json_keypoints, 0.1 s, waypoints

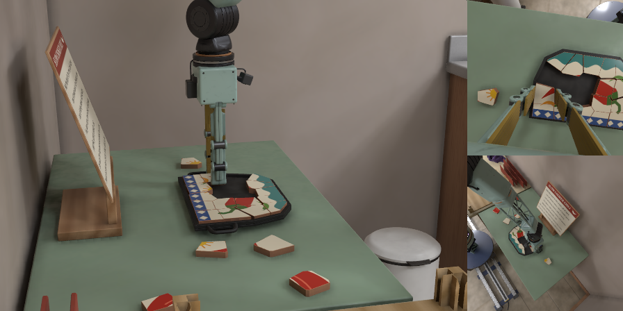R 742 40 44, 0 0 -100, -77 64 0, 55. Base. Camera -219 1145 539, 61 -74 -30, -77 -63 -1
{"arm": {"points": [741.9, 39.6, 163.6, 770.9, 15.3, 43.7, 713.0, 63.7, 43.6]}, "base": [0.0, 0.0, 0.000]}

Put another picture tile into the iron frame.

{"arm": {"points": [742.5, 39.1, 163.5, 773.8, 13.2, 43.4, 710.8, 65.2, 43.6]}, "base": [-0.5, 0.4, 0.000]}
